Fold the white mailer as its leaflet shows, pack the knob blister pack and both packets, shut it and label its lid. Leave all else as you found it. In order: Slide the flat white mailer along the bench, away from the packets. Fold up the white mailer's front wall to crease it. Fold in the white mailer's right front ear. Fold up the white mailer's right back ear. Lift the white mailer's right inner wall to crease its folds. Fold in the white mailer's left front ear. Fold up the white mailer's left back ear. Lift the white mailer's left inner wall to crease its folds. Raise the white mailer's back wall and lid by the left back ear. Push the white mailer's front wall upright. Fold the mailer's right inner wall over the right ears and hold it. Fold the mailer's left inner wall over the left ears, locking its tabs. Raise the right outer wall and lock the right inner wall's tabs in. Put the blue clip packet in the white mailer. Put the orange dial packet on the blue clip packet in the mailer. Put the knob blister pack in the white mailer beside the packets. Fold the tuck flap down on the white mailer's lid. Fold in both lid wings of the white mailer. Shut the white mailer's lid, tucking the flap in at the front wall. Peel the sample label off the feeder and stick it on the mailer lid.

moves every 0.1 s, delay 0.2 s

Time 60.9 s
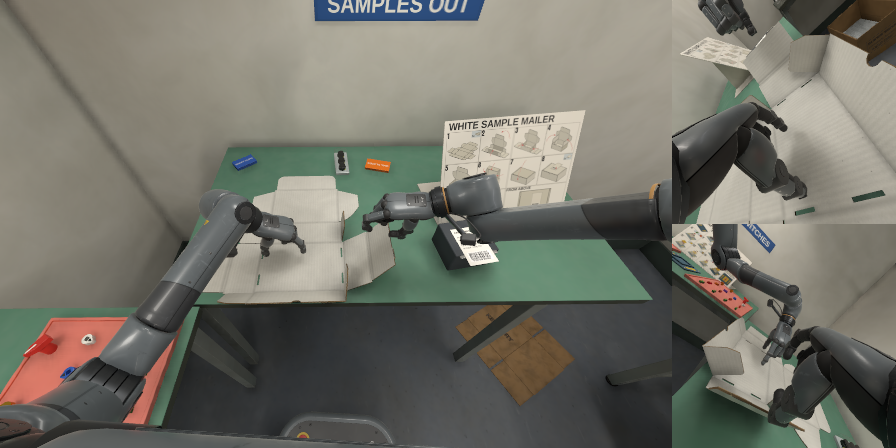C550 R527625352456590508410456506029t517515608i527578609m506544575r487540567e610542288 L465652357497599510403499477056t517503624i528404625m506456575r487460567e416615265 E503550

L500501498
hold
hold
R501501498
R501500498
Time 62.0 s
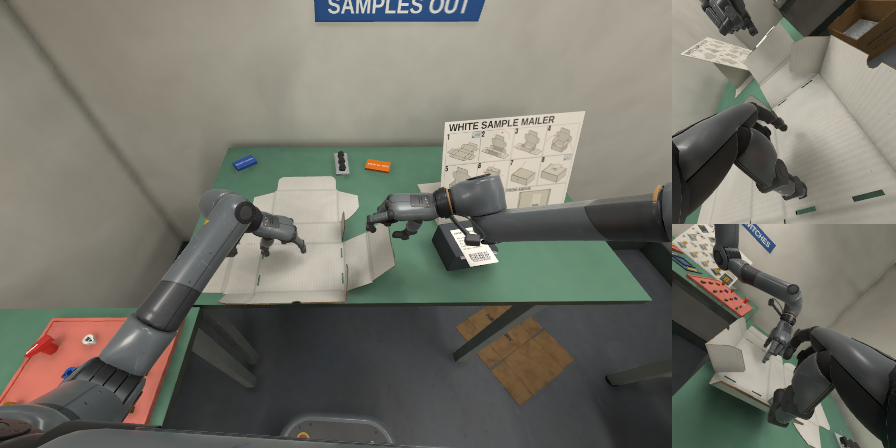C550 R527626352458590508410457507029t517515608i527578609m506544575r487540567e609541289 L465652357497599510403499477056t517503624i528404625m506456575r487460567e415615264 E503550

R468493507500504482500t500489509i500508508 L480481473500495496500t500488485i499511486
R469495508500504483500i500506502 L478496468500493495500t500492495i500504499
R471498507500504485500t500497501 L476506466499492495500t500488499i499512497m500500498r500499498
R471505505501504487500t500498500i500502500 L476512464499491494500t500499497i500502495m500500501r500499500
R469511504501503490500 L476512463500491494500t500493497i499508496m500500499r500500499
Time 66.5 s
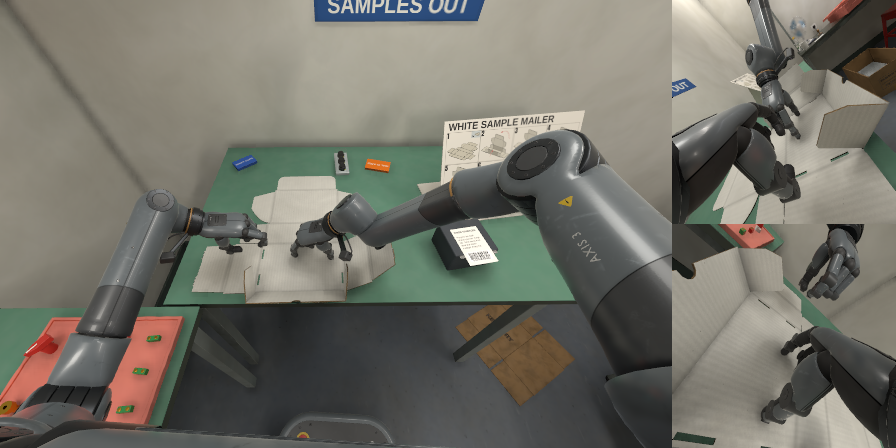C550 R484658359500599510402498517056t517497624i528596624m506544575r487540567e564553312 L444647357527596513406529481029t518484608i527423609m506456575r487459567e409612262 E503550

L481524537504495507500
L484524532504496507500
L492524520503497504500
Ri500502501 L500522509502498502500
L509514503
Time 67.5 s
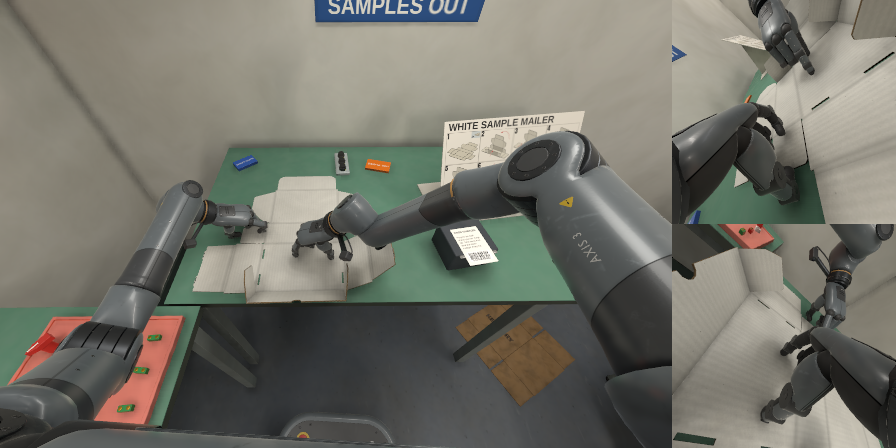C550 R484658359500599511402498518055t517498624i528594626m506544575r487540567e564554313 L435662379511597522405517473030t516486608i527423609m506456575r487459567e414608277 E503550

Ri500503500m500500501r500500501 L508506500
R503508498i500503500 L506501500t502498500
L504495500t502497499
L499496500500501498500
R502508498 L495500499t501496498
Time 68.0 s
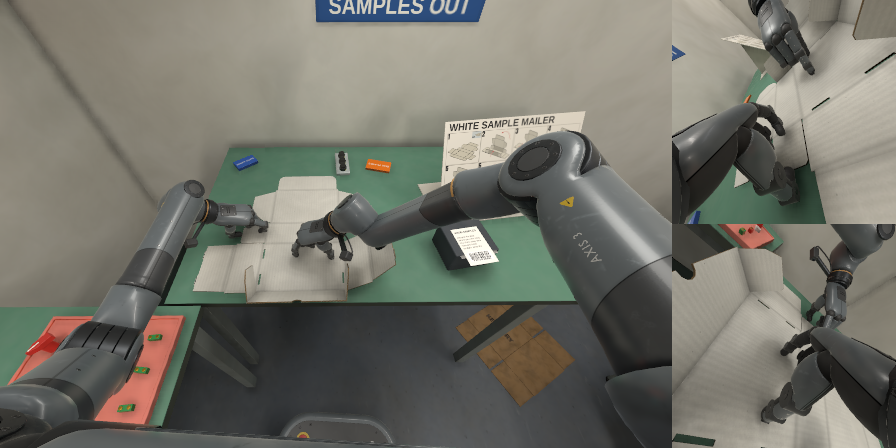C550 R484658359500599510402498518056t517497624i528595625m506544575r487540567e565554312 L436661379511597522405517473031t517487609i527423609m506456575r487459567e414608277 E503550

L496505499
R501508498 L499508499t500498499
L505506499t499501500
Rt500499499 L508503498t499502501
R501508498 L507497499500499498500
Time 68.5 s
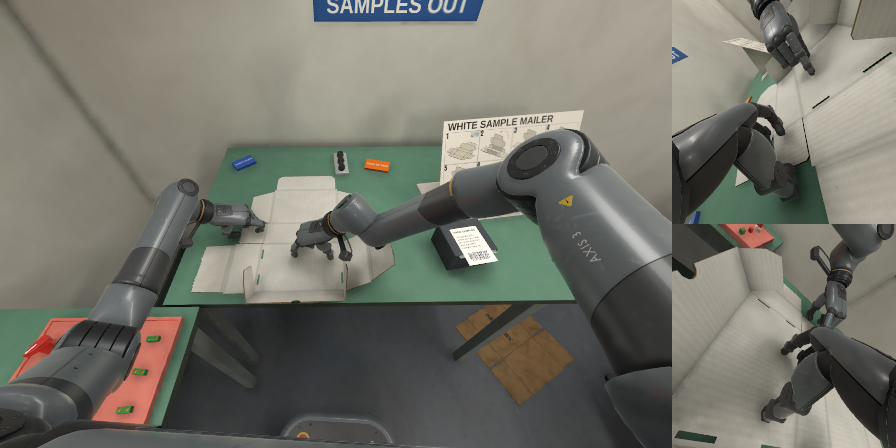C550 R484658359500599510402499518056t517497624i528596625m506544575r487540567e564553313 L433662379512597522405518474027t518483607i527423609m506456575r487459567e414608277 E503550

L503490499501499495500
R501508498i500501500 L501484500502500491500
L502482499503500489500
L504483499503500487500
R502508498 L506484500504500486500
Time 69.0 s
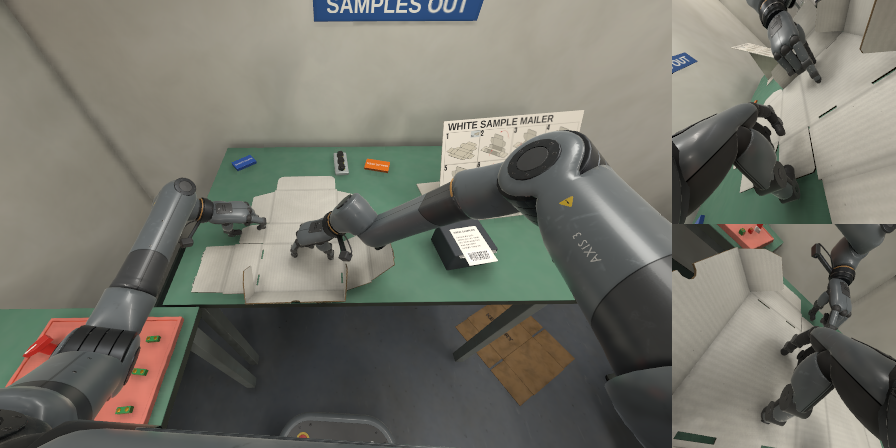C550 R484658359500599510402498518057t517496623i528595625m506544575r487540567e564554312 L436656379521595524407527474029t517485608i527423609m506456575r487459567e413609275 E503550

Rt500500501 L508486500504500485500
L510487499504500485500
L517490499502500490500
L524493500501500495500
L529498501
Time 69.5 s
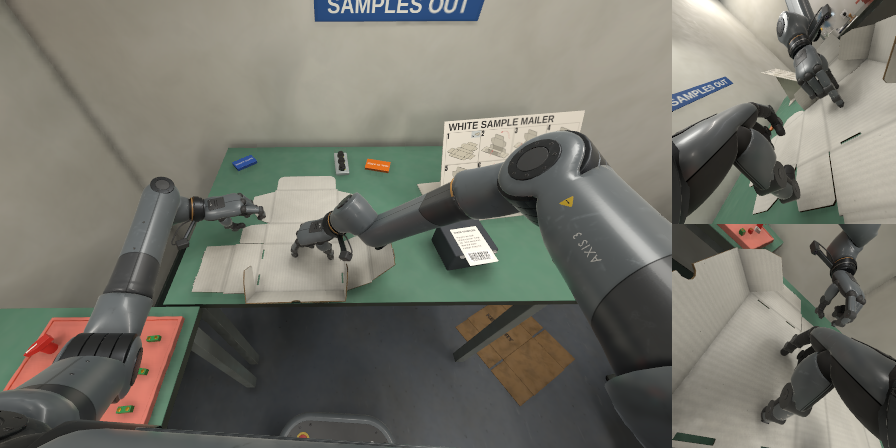C550 R484658359500599510402498518056t517497624i528595625m506544575r487540567e564554312 L441647379543585531417551476029t517485608i527423609m506456575r487459567e416611274 E503550

L530501501
Ri500502499 L531504502501500499500
Rt500500499 L530507503501500497500
L528512502501500494500
Rt500501499i500502500 L524518500502500491500
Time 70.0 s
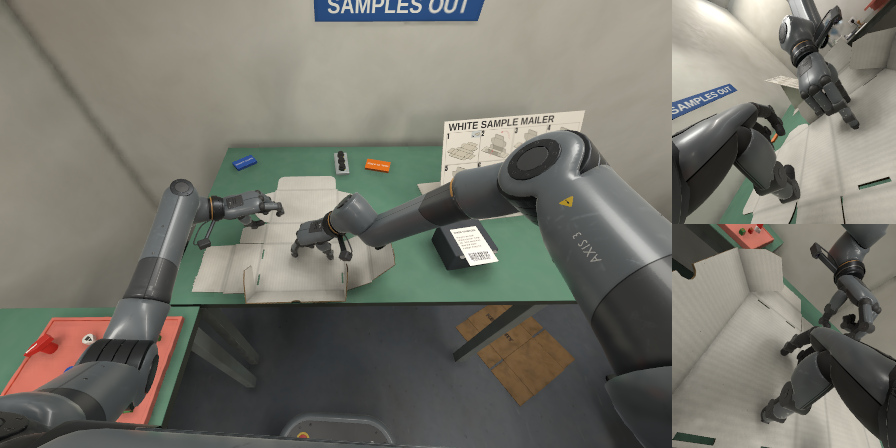C550 R484658359500599510402498518056t517497624i528595625m506544575r487540567e564553312 L457646379546583531419554477029t517485608i527423609m506456575r487459567e422614273 E503550

L518524499504500488500
L511522499504500487500
L501504499500500498500
Rt500501501 L492484500497500511500
L484475501496500517500
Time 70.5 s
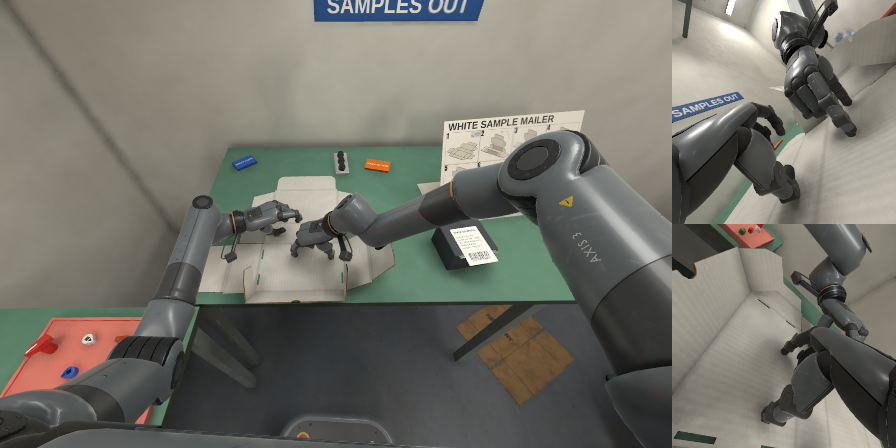C550 R484658359500599510402498518057t517497623i528596625m506544575r487540567e564554312 L467654380560572535430568480028t517484608i527423609m506456575r487459567e428615275 E503550

L479474500495500518500
L474475500495500516500
Rt501500500 L469476499496500513500
L463485493496502511500
L459496485495504509500
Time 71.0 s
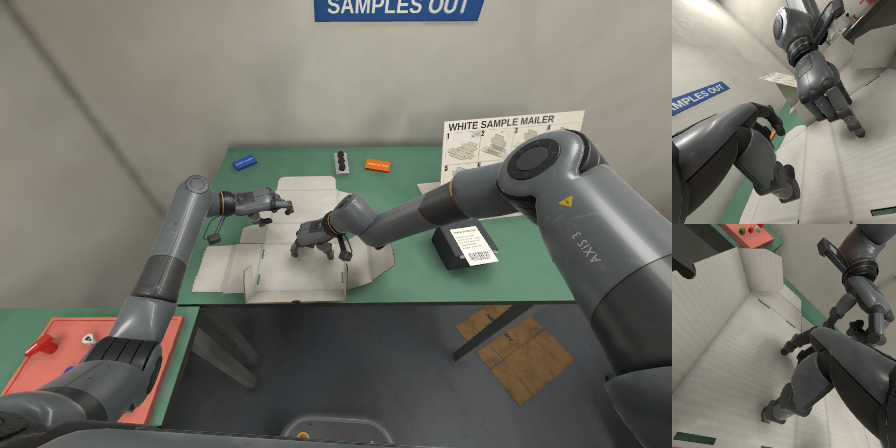C550 R484658359500599510402498518056t517497624i528596625m506544575r487540567e564553312 L456642380536589528413543475029t517485608i527423609m506456575r487459567e417612274 E503550

Ri500501500 L456505478494505507500
Ri500501501 L455511475494505507500
L457516472494505506500
L459520471495506506500
L463524470496506505500
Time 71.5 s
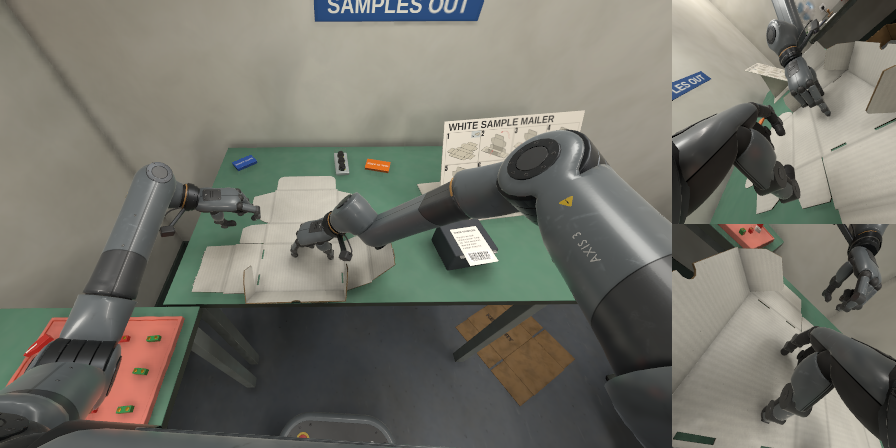C550 R484658359500599510402498517056t517497624i528595625m506544575r487540567e564554312 L433642369523596518406526479029t517485608i527423609m506456575r487459567e406607269 E503550

L464527470496505504500
Rt499500500i500502499 L466529470496504504500
L471529473497504504500
L482528481498503503500
L494525491
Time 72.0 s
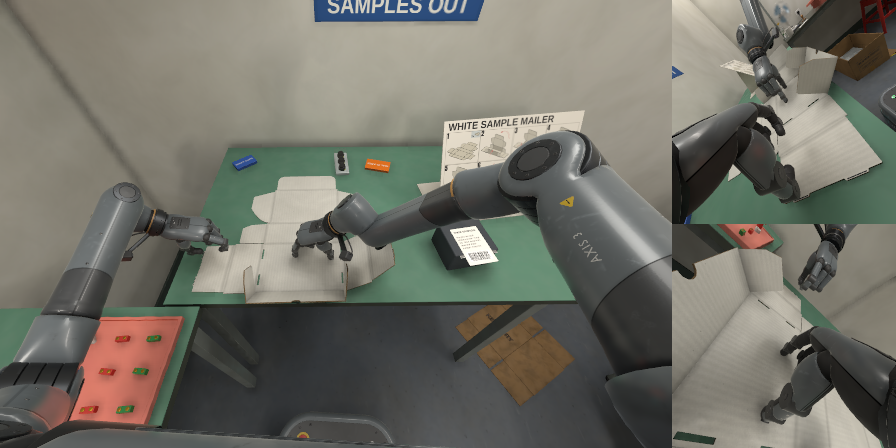C550 R484658359500599510402498518056t517497624i528595626m506544575r487540567e564554312 L414655352516598509402517486029t517485608i527423609m506456575r487459567e400606261 E503550

Ri500502499 L507516498
L515506500
L512503500
Ri500502500
R502508498 L505503500
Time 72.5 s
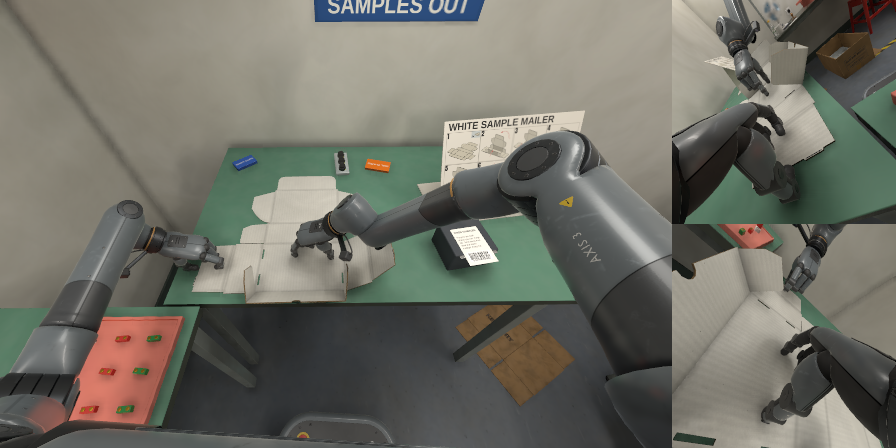C550 R484658359500599510402498518056t516497623i528595624m506544575r487540567e564554312 L413662349514599507402514488030t517486608i527423609m506456575r487459567e401607259 E503550

hold
L505501501t501498499
Rt501500500i500503500 L504491506t501497499
L504480513501498499500
L514483526504496499500
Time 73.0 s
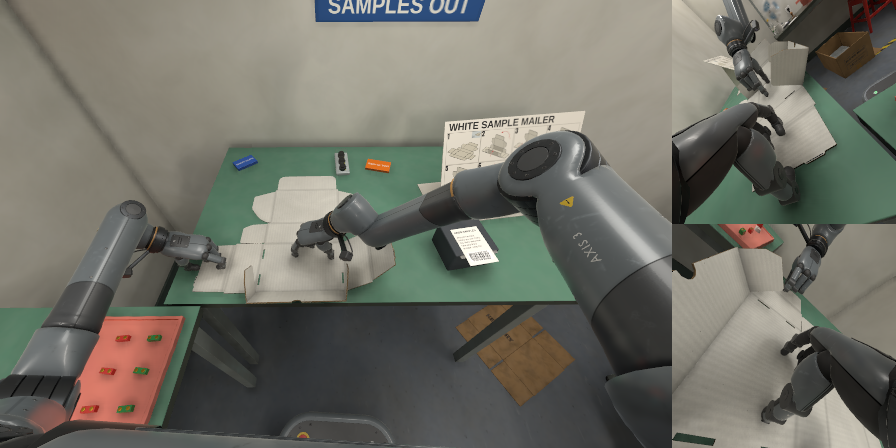C550 R484658359500599510402498518056t516497624i528595625m506544575r487540567e564554312 L414662349514599507402514488031t517487609i527423609m506456575r487459567e401607260 E503550

L526495537505494499500t500497499
L530502542505493500500t499500500
R501508498 L528503541505492500500
Rt500499500 L526504538505493500500
L524507533504494500500t500501500
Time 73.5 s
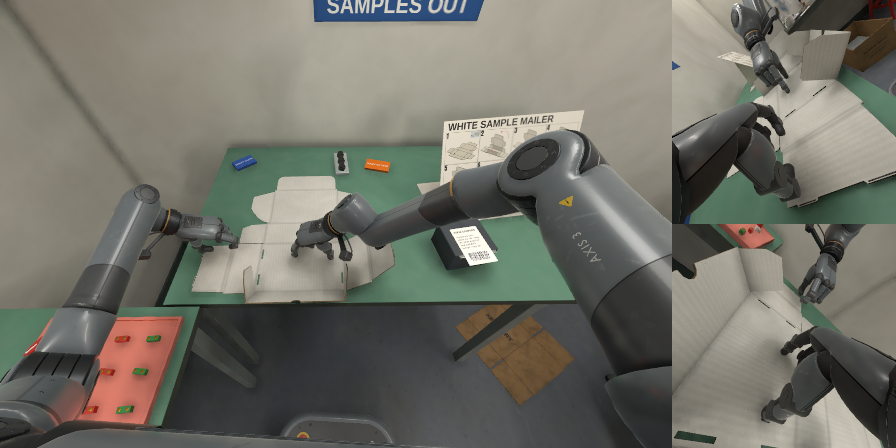C550 R484658359500599510402498517056t517498624i528596625m506544575r487540567e564553312 L423657366513598515403516480028t517484608i527423609m506456575r487459567e407607270 E503550

L518513522503496500500
L511517510
Rt500499500 L511512503501499500500
Ri500502500 L514505501
L511504500
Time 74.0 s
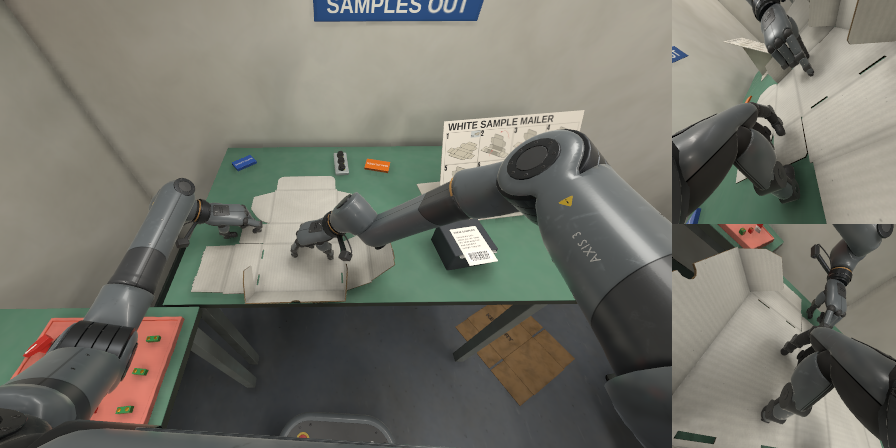C550 R484658359500599510402498518056t517497624i528596625m506544575r487540567e564553312 L433662378512597521405517474029t517485608i527423609m506456575r487459567e413608277 E503550

L507505499
Ri500503499
R502509498 L506505500t502498500
L506504500
R502508498 L504500500t503497499
Rt500501500 L502496499
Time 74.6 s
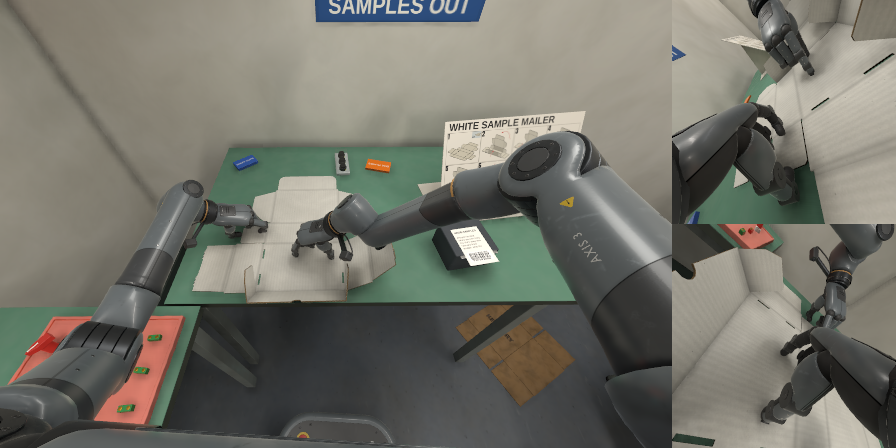C550 R484658359500599511402498518056t517496624i528595625m506544575r487540567e565554313 L435662379511597522405517473031t516487608i527423609m506456575r487459567e414608277 E503550

Ri500504499 L498496499t503496499
L494500499
R502508498 L495505499
R501508498i500502500 L498508499t500499499
Rt500499500 L504506499t499501500
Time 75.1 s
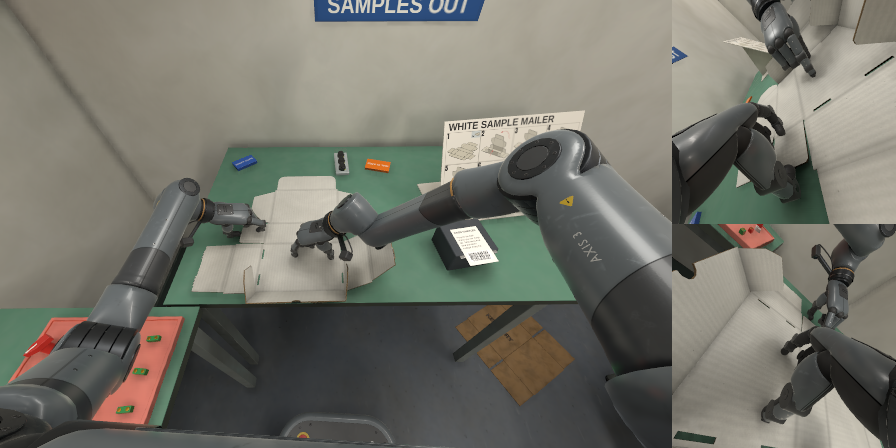C550 R484658359501599510402499518056t517498624i528597624m506544575r487540567e563553312 L434661379512597521405518473028t519484608i527423609m506456575r487459567e413608277 E503550

Ri500501500 L508502500t498502500
R501508498t500499500i500501500 L507496500501500498500
Rt500499500 L505489500501500495500t499500500
L505484500502500492500
L505484500503500491500
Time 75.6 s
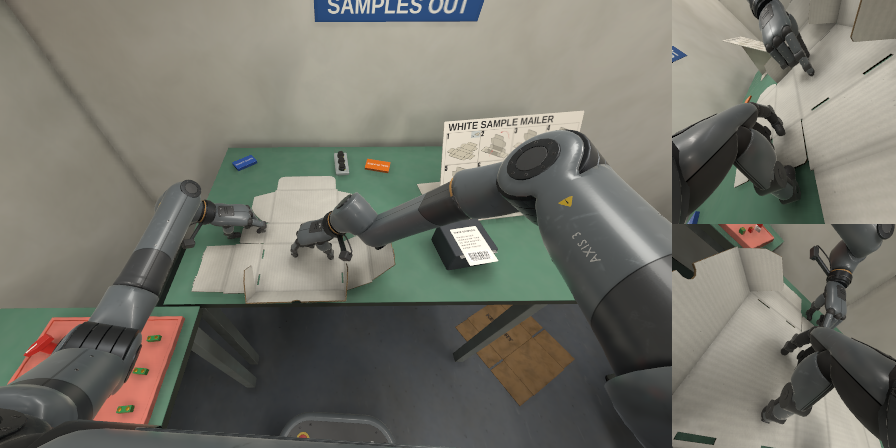C550 R484658359500599510402498518056t517497624i528595625m506544575r487540567e564554312 L435660378513597522406519473030t517486608i527423609m506456575r487459567e413608276 E503550

L504490500502500493500t500498499
Lt501498499
Lt501498499
Rt501500499
Ri500503500 L503500500500500499500
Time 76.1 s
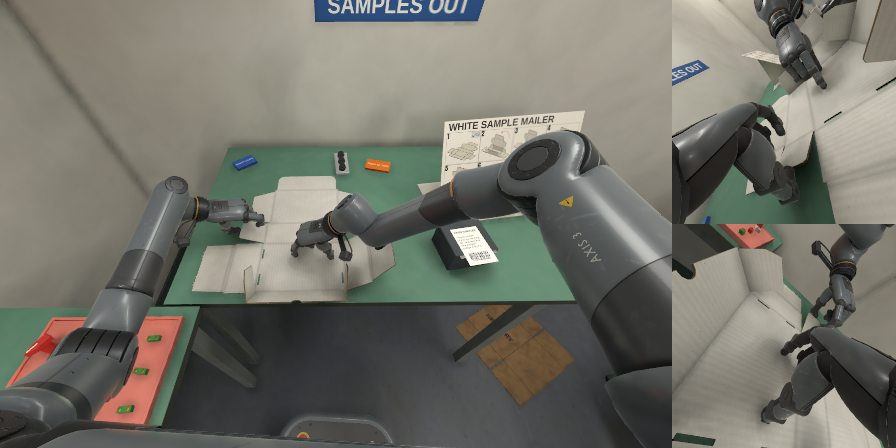C550 R484658359500599510402498518056t517497624i528595625m506544575r487540567e564554312 L436655379523594525408529474030t517485608i527423609m506456575r487459567e413609275 E503550

L505493500501500494500
L507487499503500488500
Rt499500501 L509485499504500485500t501498500
L512486499504500485500
L518489500503500488500
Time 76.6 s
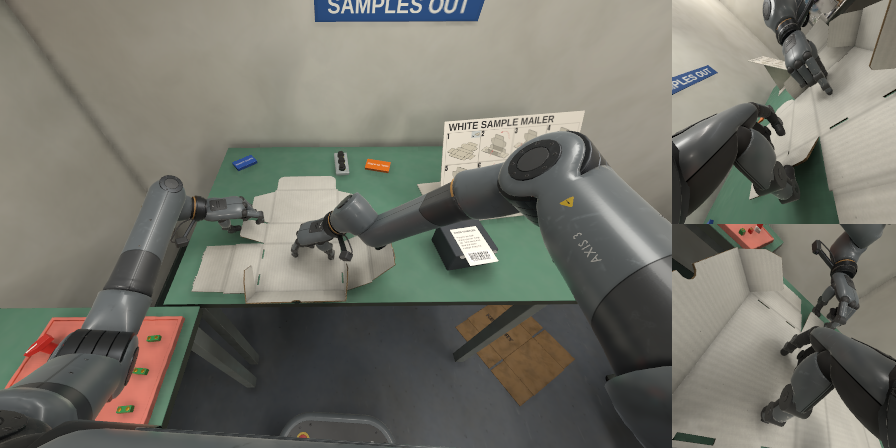C550 R484658359500599510402498518056t517497623i528595625m506544575r487540567e564554312 L438651379533590528412540475029t517485608i527423609m506456575r487459567e414610274 E503550

L525493500501500493500
L530497501t501500500
L531500501500500499500
L532503501501500498500
Ri500503499 L530506502501500497500
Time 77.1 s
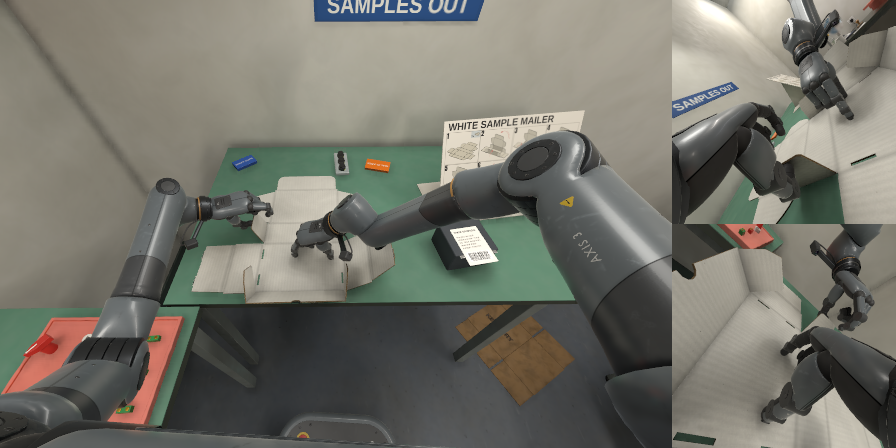C550 R484658359500599510402498518056t517497624i528595625m506544575r487540567e564553312 L450645379545584531418552476028t518484608i527423609m506456575r487459567e418613273 E503550

L529512502502500494500
Rt500500499 L526519501503500491500t500501500
L519525500503500487500
L511523500503500487500
Rt501500500 L501504499501500498500
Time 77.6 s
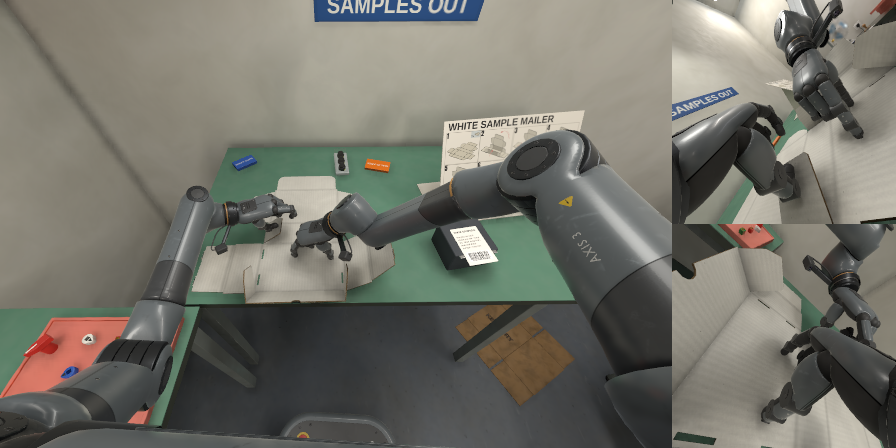C550 R484658359500599510402498518056t516497623i528596625m506544575r487540567e564553312 L465651380554577534425562479028t518484608i527423609m506456575r487459567e427615274 E503550

Ri500502500 L494489499497500511500
L486478501495500517500t500501501
L479474501495500517500
Rt500500501 L473474500496500515500
R501508498 L469475498496501513500
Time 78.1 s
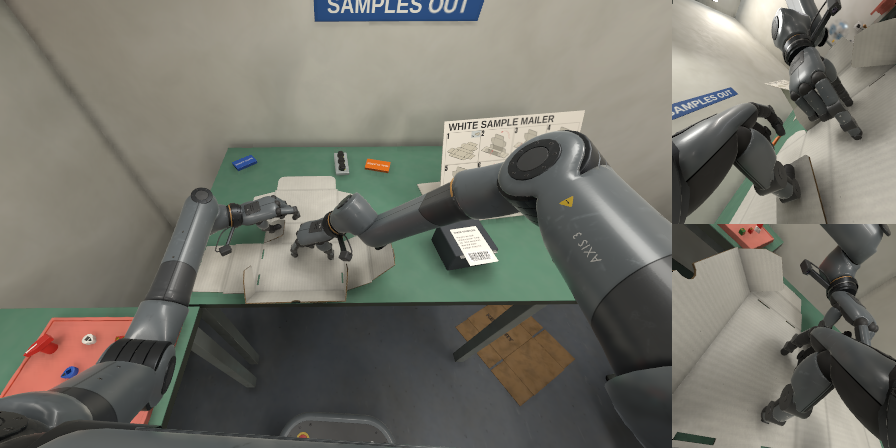C550 R484658359500599510402498518056t517497623i528596625m506544575r487540567e564553312 L462647380545583531418553477029t517485608i527423609m506456575r487459567e421614273 E503550

L463485492495502511500t500500499
L458495485495504509500
L456505479495505507500
L455511475495505507500
Rt500499499 L457517472494505507500
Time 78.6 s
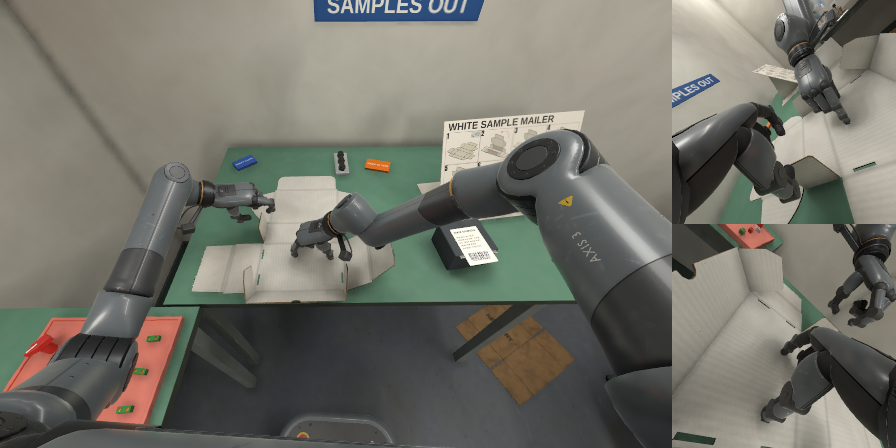C550 R484658359500599510402498518056t517497624i528596625m506544575r487540567e564553312 L443639375527594523408532477029t517485608i527423609m506456575r487459567e410608272 E503550

L460520471495506506500
L462524470495506505500
L464527470496505504500
L467528471497504504500
L471529473497504504500
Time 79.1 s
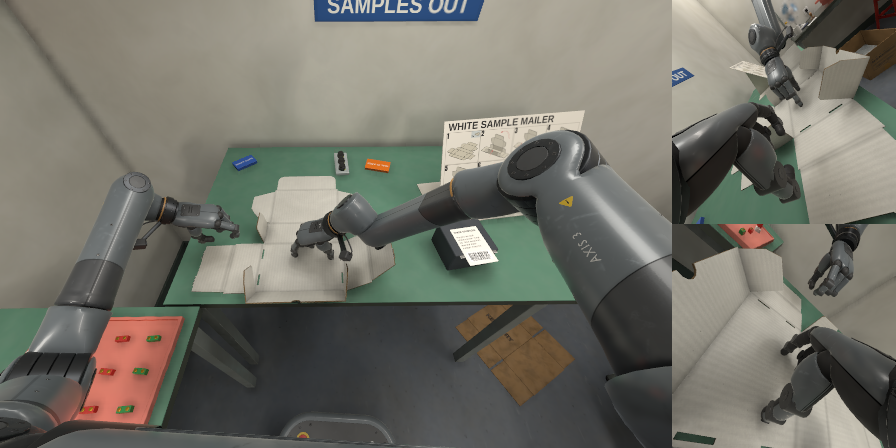C550 R484658359500599510402498518056t517497623i528596625m506544575r487540567e564554312 L420649359518598512403520484029t517485608i527423609m506456575r487459567e401606264 E503550

L482528481497503503500
L495525491
L507516498
L514506500
L512503500
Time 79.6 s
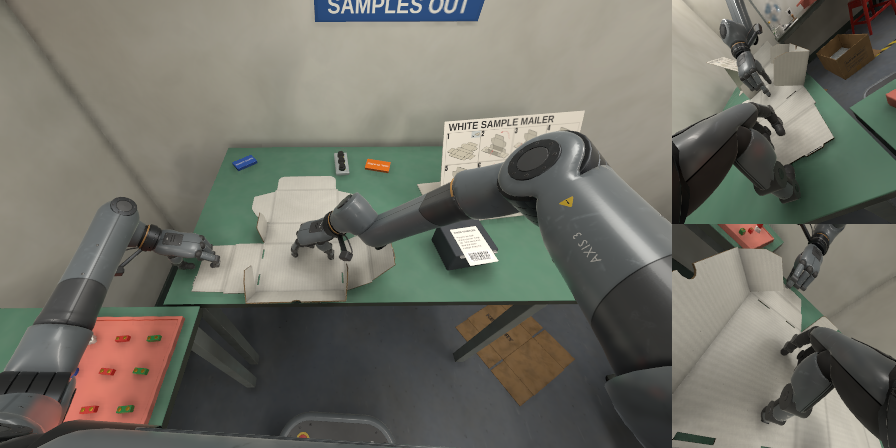C550 R484658359500599510402498518056t517497623i528595625m506544575r487540567e564554312 L411662349514599507402515488029t517485608i527423609m506456575r487459567e400607260 E503550

hold
Ri500503500
hold
R502508498 L505503500t501498500
L505499500
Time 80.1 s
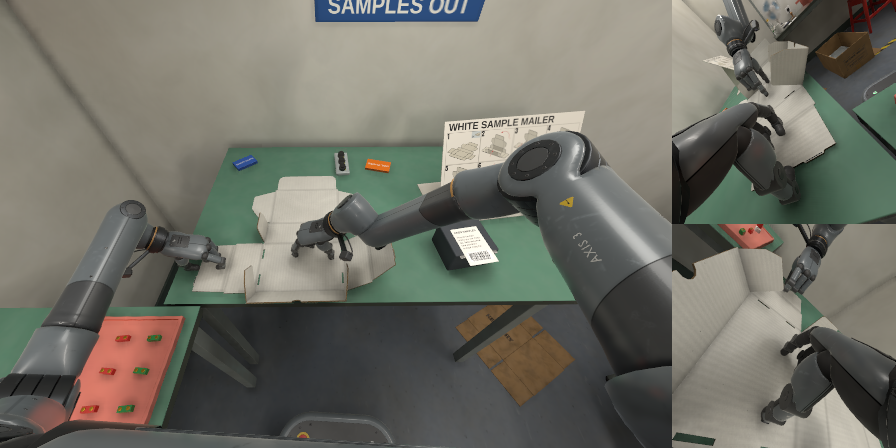C550 R484658359500599510402498518056t517496623i528595625m506544575r487540567e564554312 L413662349513599507402514488030t517486608i527423609m506456575r487459567e401607260 E503550

L504495500
L499496500t501497499
L495500500
L495505500t501497498
R500508498 L498508500t500500499
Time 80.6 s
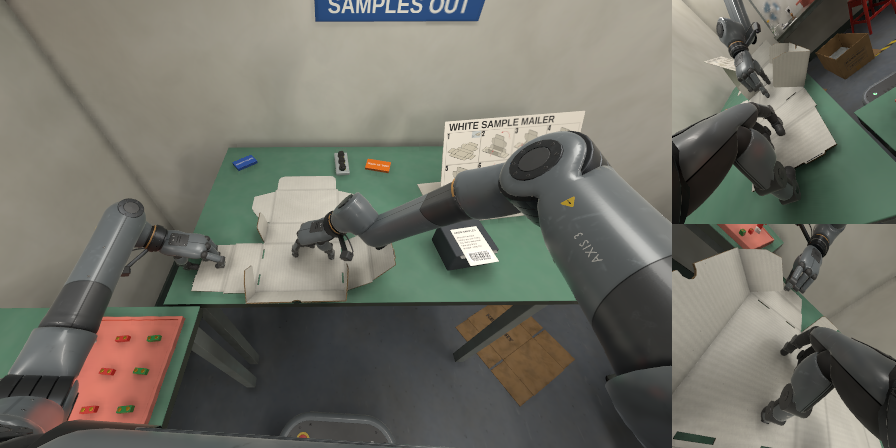C550 R484658359500599510402498517056t517497623i528596625m506544575r487540567e564554312 L413661348514599507402515488029t517485608i527423609m506456575r487459567e400607259 E503550

Ri500502499 L505506500t500501500
R501508498t500500501 L509502501
L508496500500500497500
Rt500501500 L506489500501500494500
L506484500501500490500t500498499
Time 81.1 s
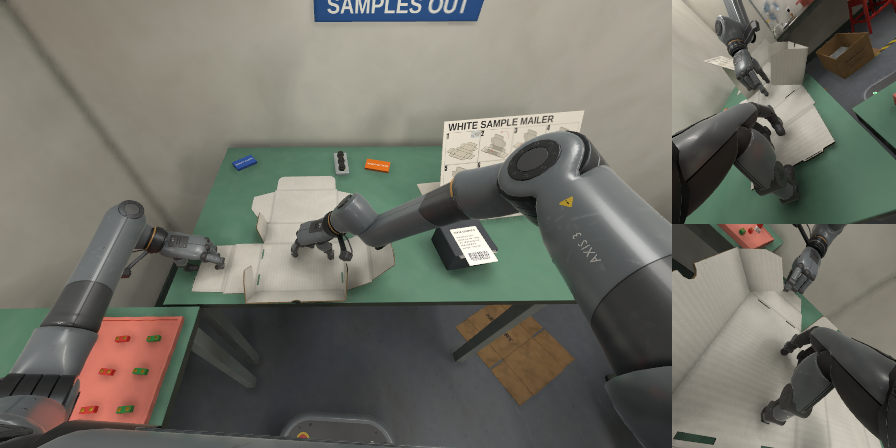C550 R484658359500599510402498518057t517496624i528595625m506544575r487540567e564554312 L413662349514599507402515488030t518486608i527423609m506456575r487459567e401607259 E503550

L508482500501501488500
L511477501501501486500t500497499
R502508498 L514472501502500486500t500496498
L518469501501500488500
L521469501500501491500t500496499
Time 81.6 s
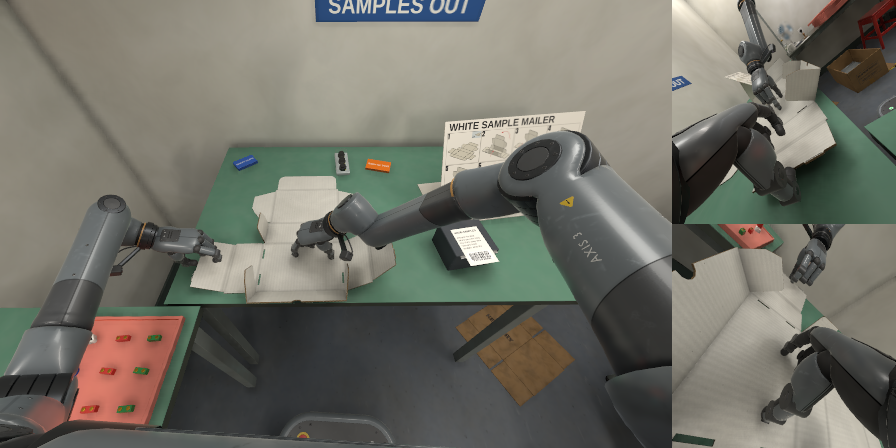C550 R484658359500599510402498518056t517497623i528595625m506544575r487540567e565554312 L416651349533594509406534489031t517487608i527423609m506456575r487459567e401607259 E503550

L528467502500501495500
Rt500499500i500504499 L535466501500500497500
R502508498 L541468501t500499500
Ri500503500 L545474501
Rt500498500 L550482501t499500500
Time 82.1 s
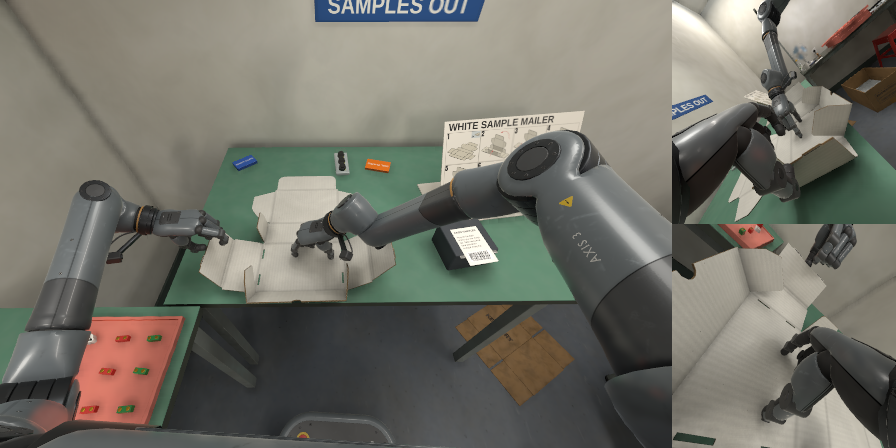C550 R484658359500599510402498518055t517498623i528596625m506544575r487540567e564553312 L428635349542590510410543489028t517484607i527423609m506456575r487459567e402609258 E503550

L553488501t500501500
R501508498 L553495502500500500500
L547500502
L512499500
R501507498 L475497499
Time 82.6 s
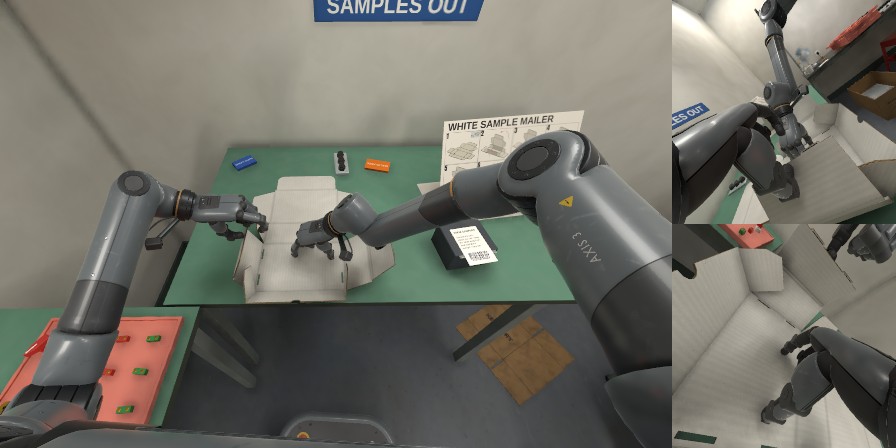C550 R484658359500599510402498518057t517496624i528596625m506544575r487540567e564554312 L457625350542590510410543489028t517484607i527423609m506456575r487459567e408613259 E503550

R501503498i500502500 L457498499t500501500
R500498498 L455500499t500501501
R500493498i500501500 L456501499
R501488498i500499500 L457502498t500501500
R502487498t500501500i500498500 L459503497
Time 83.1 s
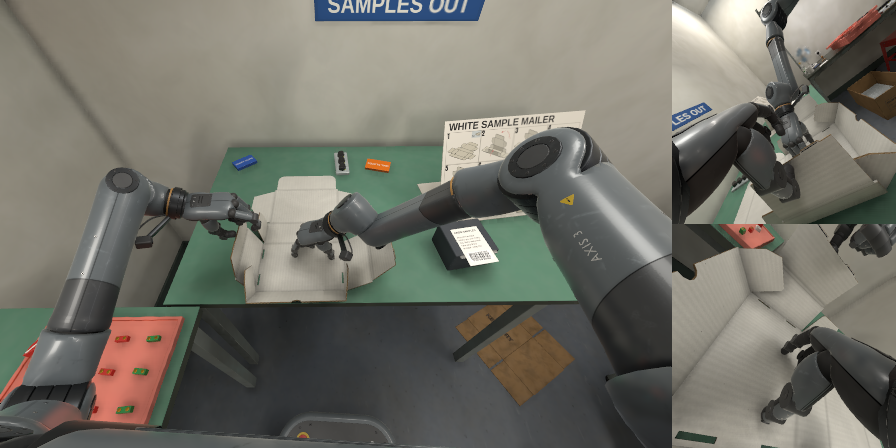C550 R484657358501599510402500518058t517496624i528598625m506544575r487540567e564551312 L444624349543590510411544489029t517485608i527423609m506456575r487459567e403609257 E503550

R502488498i500498500 L462505497
R502494499 L476505498
L492502499
hold
R501500498
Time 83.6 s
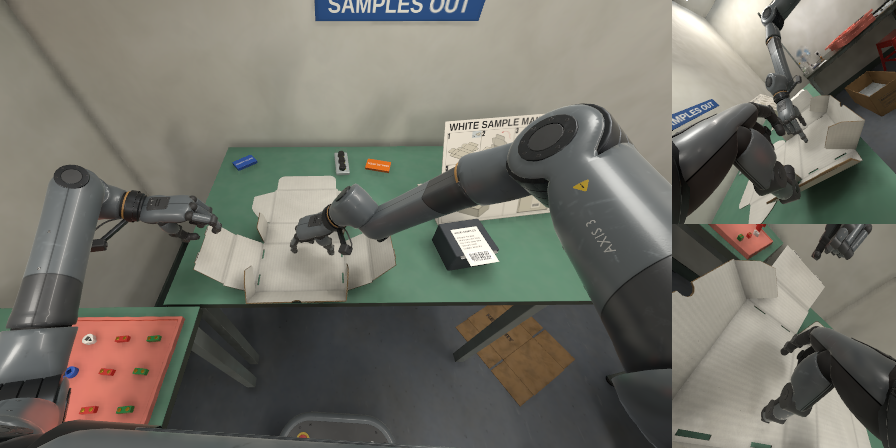C550 R485652358502599510402500518056t517497624i528596625m506544575r487540567e564546312 L426625349543590510411544489029t517485608i527423609m506456575r487459567e400606258 E503550

hold
L500501498
Lt500500501i500499502
Lt500504507i500493509m500499511r500501505
Lt500513514i501483515m500490531r500499525
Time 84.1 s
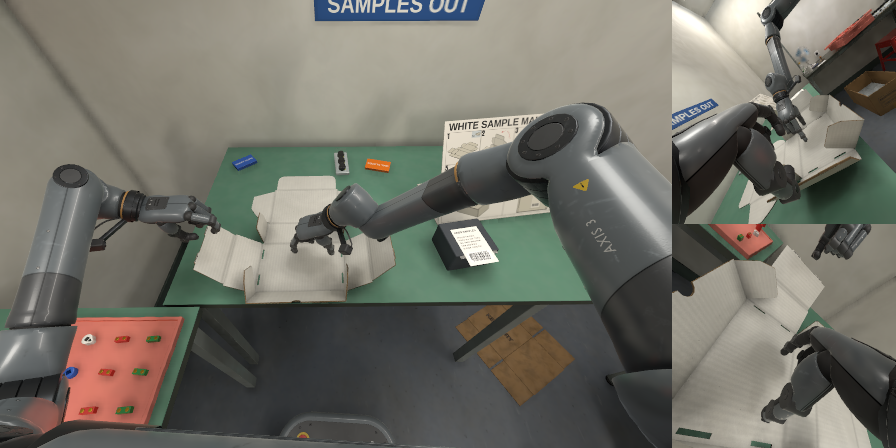C550 R485652358502599510402500518056t517497624i528596625m506544575r487540567e564546312 L426625349543590510411544489029t517485608i527423609m506456575r487459567e399606258 E503550

Lt500523513i502478512m500462546r499472549
Lt500523506i501484505m500441535r496446547
Lt500514500m500449516r495438525
Lt500506499i500495499m500475501r497466506
Lm500490499r499484498
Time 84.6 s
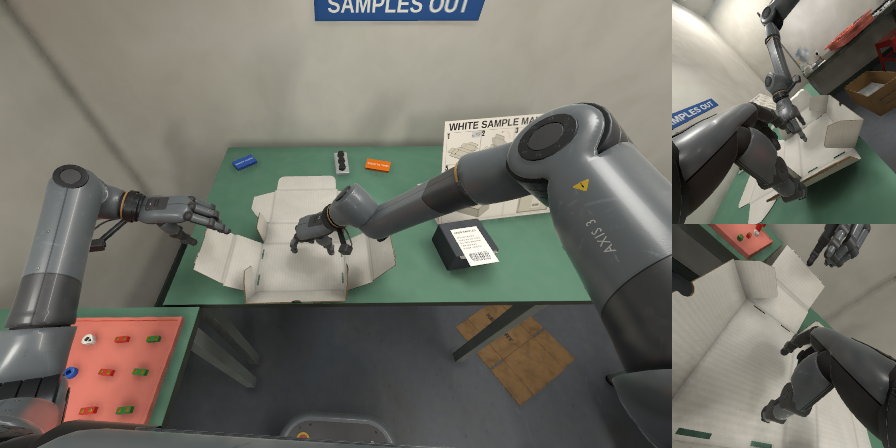C550 R485652358502599510402500518056t517497624i528596625m506544575r487540567e564546312 L426625349543590510411544489089t517510623i529398624m506410625r485422622e399606258 E503550

Lr499492499
hold
R494502495 L500497501501500501500t500489501i500505501m500506500r500503499
R480505489 L500490505501500503500t500489502m500506501r500504500
R473508485 L501485509502501505500t500491501i500505501m500506500r500504500
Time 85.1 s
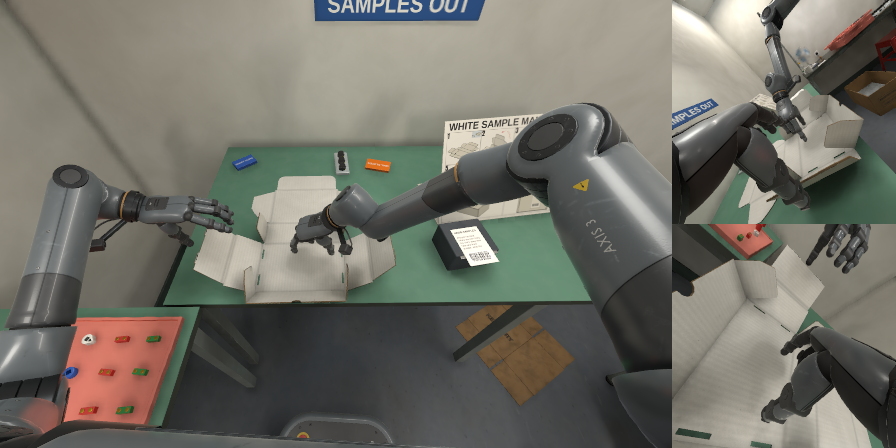C550 R484652358502599510402500518056t517497624i528596625m506544575r487540567e563546312 L426625349543590510411543489096t517512622i529394623m506393624r482393621e399606258 E503550

R478511487 L502484510502501505500t500493500i499506500m500505500r500505500
R486514492 L504486511502501506500i499506500m500504500r500504500
R495517496 L507490512502501507500t500494500i500505500m500505500r500504500
R500515498 L512495512502500507500t500494500i499505500m500505500r500504500
L515501513502500507500t500493500i499506500m500505500r500504500
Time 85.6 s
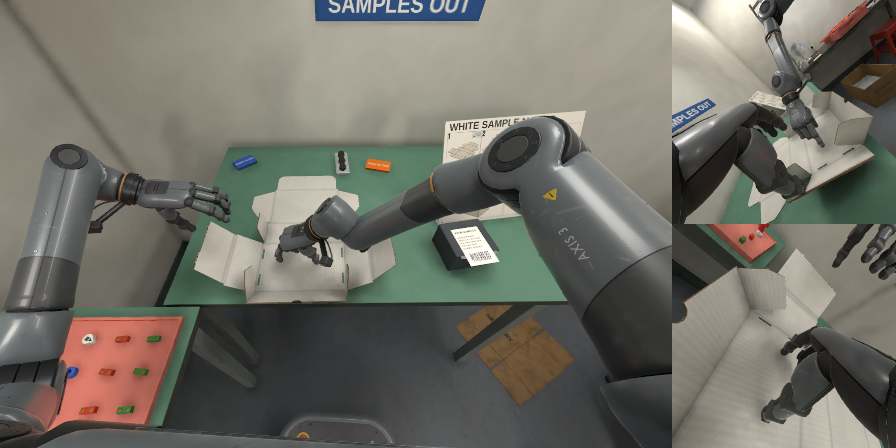C550 R474658353502599510402501518056t517497624i528596625m506544575r487540567e556552312 L426618355534593512407535492078t517498623i528405625m506403625r483402621e398602265 E503550

L517506515502501507500t500494500i499505500m500505500r500504500
Rt500499500 L518509516503501508500t500495500i499505500m500505500r500504500
L519510516503501508500t500495500i499505500m500505500r500504500
R503510498 L521509516503501508500i499505500m500505500r500504500
L520510515502501508500t500497500i500505500m500505500r500504500
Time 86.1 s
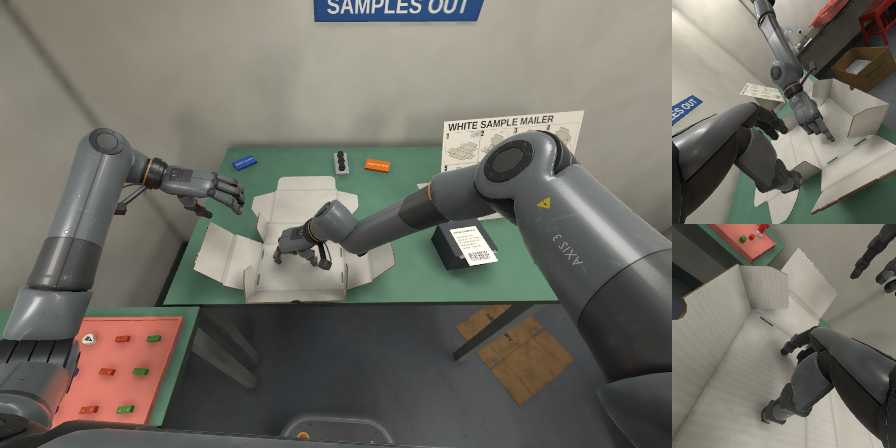C550 R473658353500599510402498517056t517497624i528595625m506544575r487540567e557554313 L434620363520597516403522494061t517489623i527412625m506411625r483408621e400601272 E503550

L518511514502501507500t500497500i500505500m500505500r500505500
L516512513502501506500t500497500i500505500m500505500r500505500
L514514511502500505500t500497500i500505500m500505500r500505500
Rt501500500 L512516510501500504500t500497500i500505500m500505500r500505500
L509517509501500503500t500497500i500505500m500505500r500505500
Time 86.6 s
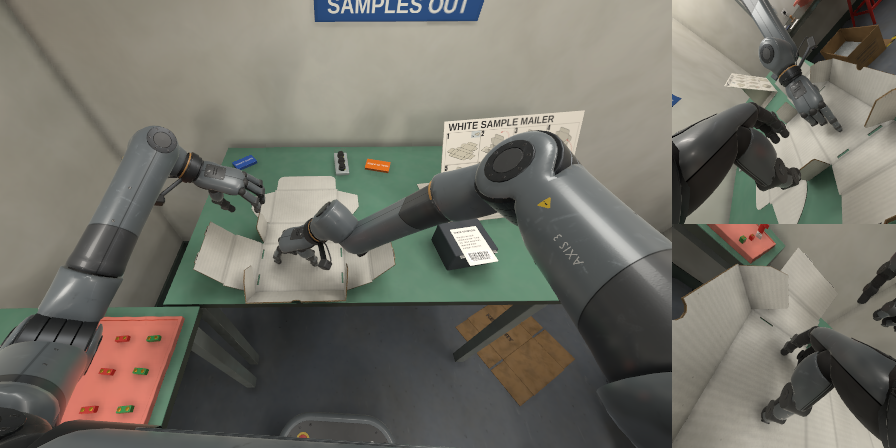C550 R473658353500599510402498518056t516497624i528595625m506544575r487540567e557554313 L443624370509598519401510497050t517485623i527420625m506418625r484414621e404600278 E503550

L506518508501500503500i500505500m500505500r500505500
L504520506t500497500i500505500m500505500r500505500
L503521505t500497500i500505500m500505500r500505500
L501522504t500497500i500505500m500505500r500505500
L500522504t500497500i500505500m500505500r500505500
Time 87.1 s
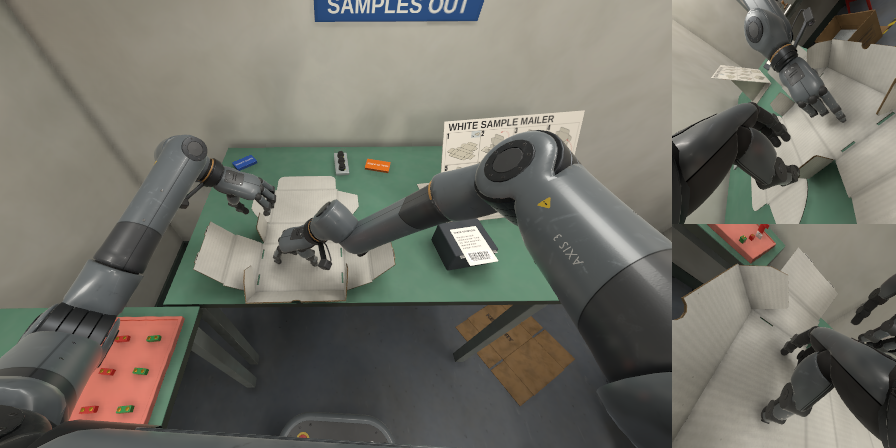C550 R473658353500599510402498517056t517497624i528596625m506544575r487540567e557554313 L447633375503598520400504497038t517481623i526427625m506425625r485422621e407601281 E503550

L500523503t499497500i500505500m500505500r500505500
L501522504t499496500i500505500m500505500r500505500
L501522504t500496500i500505500m500505500r500506500
L500518503t500496500i500505500m500505500r500506500
L500510501t500496500i500505500m500505500r500506500
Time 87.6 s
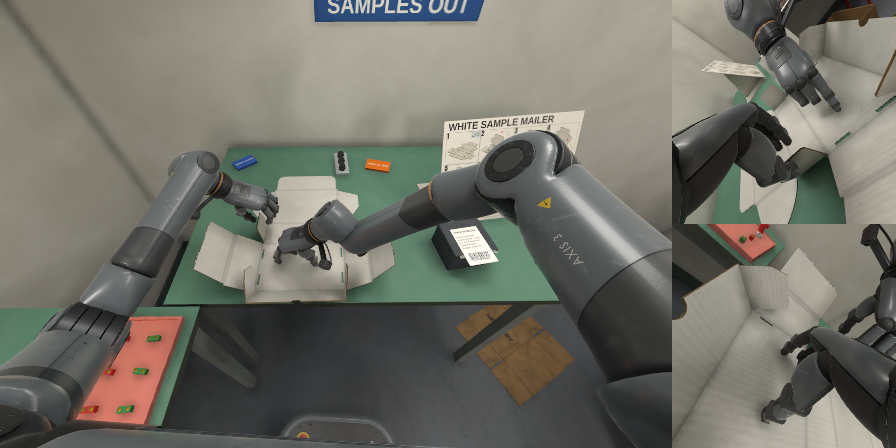C550 R473658353500599510402498517056t517497624i528596625m506544575r487540567e557554313 L447645377503598521400504497024t517476623i525436625m506434625r485431621e411603282 E503550

Lt500496500i500505500m500505500r501506500
Lt500496500i499505500m500505500r501506500
Lt500495500i499505500m500505500r501506500
Lt500495500i499506500m500506500r501506500
Lt500495500m500506500r501506500
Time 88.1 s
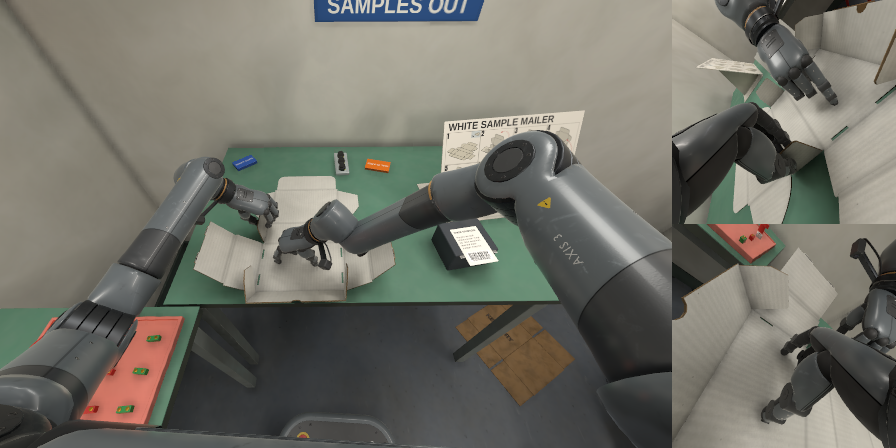C550 R473658353500599510402498517056t517497624i528596625m506544575r487540567e557554313 L447649378503598521400504497012t517471624i524443625m506441625r486439621e412603282 E503550

Lt500495500r500506500
Lt500495500
Lt500497499i500503499m500501499r501506499
Lt501492497i500506498m500503498r500503499
Lt502487496i499508497m500504498r500503499
